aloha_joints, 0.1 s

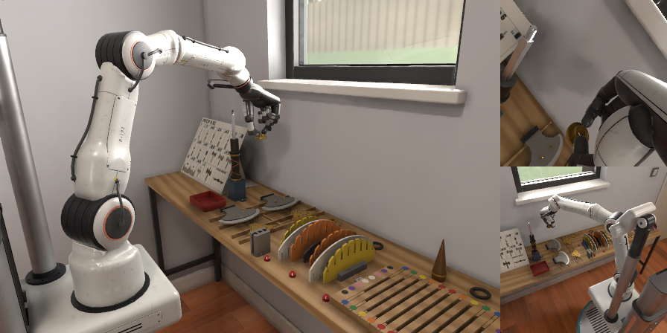R joints -27 15 84 -31 53 2, 680 272 279, 5 -13 -99, 96 29 1, 8, tips 25 45 155, 25 85 157, 9 64 89, -15 61 80, -31 59 72. Torso joints 369. Base. Camera -50 -785 555, 51 81 -29, 84 -55 -4
[-0.468, 0.270, 1.467, -0.548, 0.919, 0.026, 0.06, 0.025, 0.045, 0.155, 0.025, 0.085, 0.157, 0.009, 0.064, 0.089, -0.015, 0.061, 0.080, -0.031, 0.059, 0.072, 0.369, 0.000, 0.000, 0.000]

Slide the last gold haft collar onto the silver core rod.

[-0.516, 0.305, 1.339, -0.538, 1.021, -0.069, 0.00, 0.025, 0.052, 0.153, 0.026, 0.080, 0.154, 0.009, 0.064, 0.090, -0.015, 0.061, 0.079, -0.030, 0.059, 0.073, 0.369, 0.000, 0.000, 0.000]
